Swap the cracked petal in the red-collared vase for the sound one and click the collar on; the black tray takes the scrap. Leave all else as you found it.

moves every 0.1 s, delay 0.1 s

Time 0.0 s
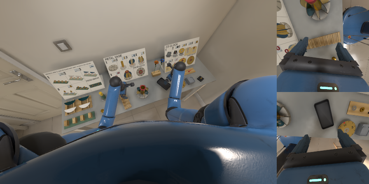C564 R570680369503598517580488559094e554647284 L472682339517597516498516401094e446650255

hold
B503503501
B510509503
B518516506
B522520508
B523520508
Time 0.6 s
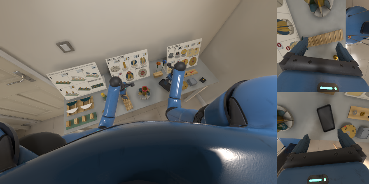C564 R569680369502598518580488559094e553647285 L472681339517597516498517401094e445650256

B519516506
B510509503
hold
hold
hold
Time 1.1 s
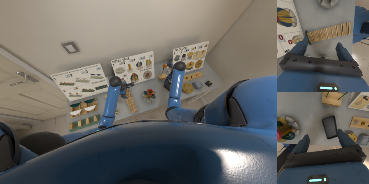C564 R570680369503598517580488559094e554647284 L472682339517597516498516401094e446650255

hold
hold
hold
hold
hold
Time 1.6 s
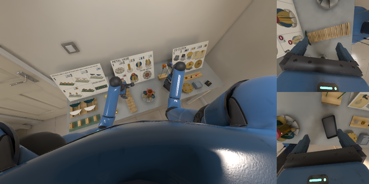C564 R570680368503598517580488559094e555647283 L473682338517597516498516401094e448650254

hold
R501500498501500501482 L502499499
R496502496502498503500 L503499501501504501500
R491504492505495507463 L506499502503510502495
R485507483509492514500 L513497502505518504500
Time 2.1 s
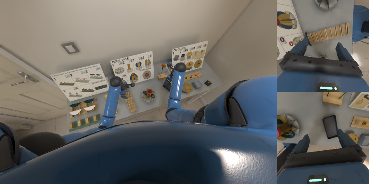C564 R568681367496598521578490561094e554648280 L474681339517597517491518402094e447650255

R479510473513488520460 L521495501507525506492
R475511466517486525460 L527494501509531507500
R472510462519484529460 L529493502510534508497
R471510461519483529469 L529493503510535508500
R471509463519484528500 L530494504510536508500
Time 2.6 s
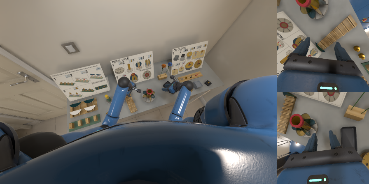C564 R554687349445573540560501580027e547651256 L488678341515596524435527429083e450649258

R475507468516486525500 L530495504510536508500
R481505474513489519500 L530494504510536508495
R489503483508493512500 L530493503510536508500
R495501491504496507500 L530494502510536508497
R498500496 L531493502510536507500
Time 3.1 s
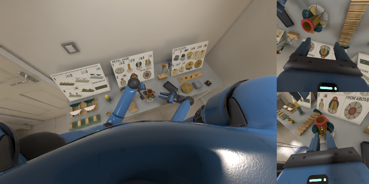C564 R545690336419543541545500589024e543650251 L505675342518593531402521494075e455648260

R499500499 L531493502510536508500
R499500500500500500500 L529494503510535508500
L527494503509532507500
L522496501507526505500
L516496501505519504500
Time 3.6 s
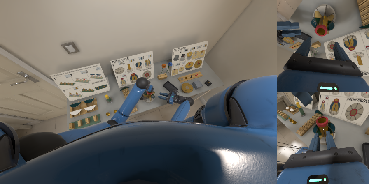C564 R545690336419542541545500589024e543650250 L520672344526591533416504555075e461646264

L509498500503511502500
R500500500 L504499500501504501500
hold
hold
hold
hold
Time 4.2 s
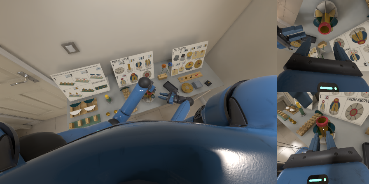C564 R545690336419542541545500589024e543650251 L523671344527591533422500563075e462646265

hold
L499499500
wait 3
R500502500 L500502500
R500509500e500509500 L500509500e499509499
R500517500e500518500 L500517500e499518499
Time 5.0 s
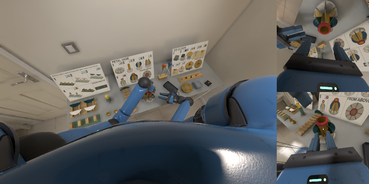C564 R545690336419542541545500589024e543650251 L523672344527591533422500563075e462646265

R500522500e500521500 L500522500e499522499
R500522500e500520500 L500522500e499521499
R500518500e500520500 L500519500e499520499
R500511500e499516499 L500511500e500516501
hold
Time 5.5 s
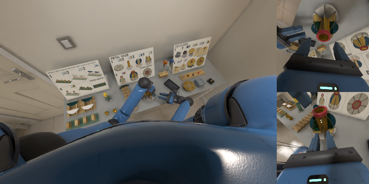C564 R545690336419542541545500589024e543650250 L523672344527591533422500563075e462646265

hold
hold
hold
hold
R498502501 L501503501
R495503503 L501506502501500500497
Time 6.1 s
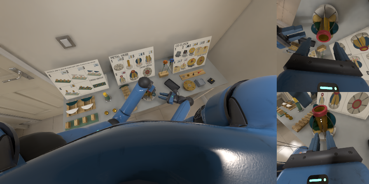C564 R545690336419542541545500589024e543650251 L523671344527591533422500563075e462646265

R490505505 L502509503
R487507506500500500494 L503513504
R486507507 L503514505
R486507508 L502515504
R488506506 L501513502
